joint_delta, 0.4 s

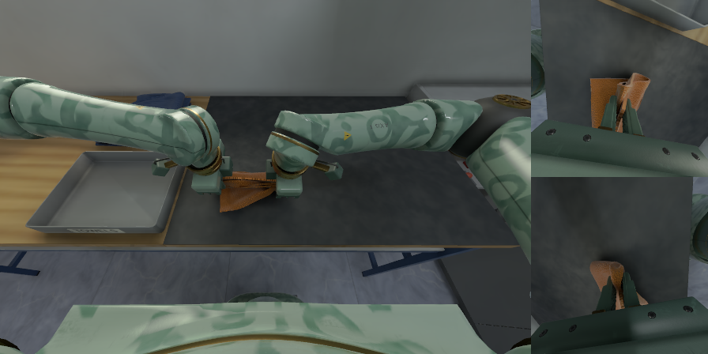R joints 92 23 -91 122 -148 112 153, 407 -46 85, 24 1 -97, -97 1 -24, 12. L joints 105 36 -104 128 101 -94 33, 415 115 85, 24 -1 -97, 97 0 24, 11. Torso joints 289. Base. Head 0 55. Camera 158 0 474, 57 0 -82, 0 -100 0

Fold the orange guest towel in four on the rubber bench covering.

R482501488503483491511494 L480498489503469505510495 B500500500
